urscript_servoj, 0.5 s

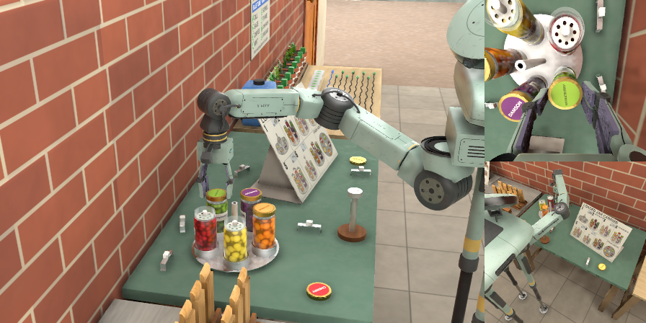R joints 34 111 -87 74 -70 98 -45, 809 51 144, 0 0 -100, 100 -6 0, 57. Torso joints 618. Base. Camera 423 1407 848, 21 -89 -40, -98 -22 -1
servoj([0.6017, 1.9347, -1.5170, 1.2946, -1.2300, 1.7153, -0.7833])
rq_move(133)
set_torso([0.618])
set_base([0.000, 0.000, 0.0000])

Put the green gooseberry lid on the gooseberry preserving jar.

servoj([0.6021, 1.9346, -1.5180, 1.2969, -1.2305, 1.7142, -0.7819])
rq_move(109)
